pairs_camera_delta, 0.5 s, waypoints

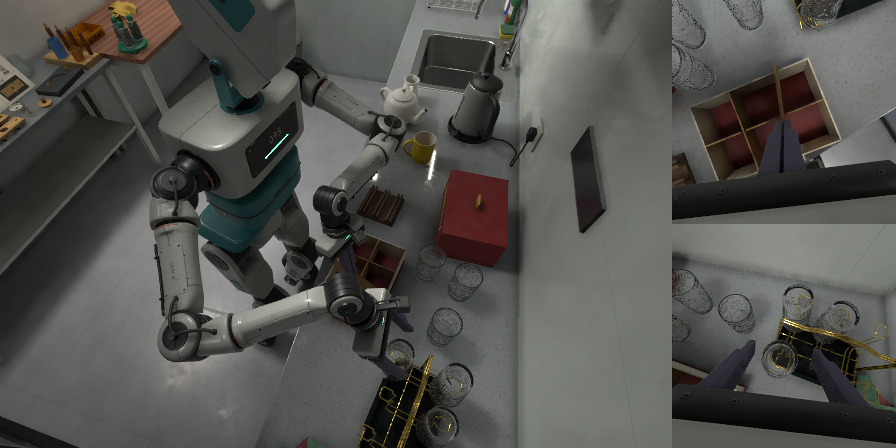R 148 277 795, 52 59 61, -25 79 -56, 92. L 41 129 986, 21 70 69, -65 62 -44, 2. Base. Camera 1000, -1 -58 -81

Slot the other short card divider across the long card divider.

R: position x=+0 y=+0 z=-1 | L: position x=-2 y=+15 z=+14 rotation rx=-0.1 ry=-6.7 rz=-9.4 grip=-2 | base forward=+1 left=+0 turn_left=+0.0
